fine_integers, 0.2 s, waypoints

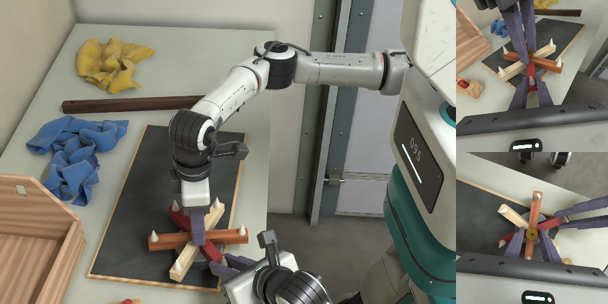R 534 -29 77, 0 -1 -100, 1 100 -1, 38. L 493 43 55, 41 -71 -58, -87 -50 0, 21. Base. Camera 540 700 940, -7 -74 -67, -100 9 0
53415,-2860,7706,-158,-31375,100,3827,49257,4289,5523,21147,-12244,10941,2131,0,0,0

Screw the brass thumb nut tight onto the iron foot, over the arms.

53480,-2817,7703,7026,-30541,119,3827,49270,4282,5443,21195,-12261,10903,37,-6,-7,2
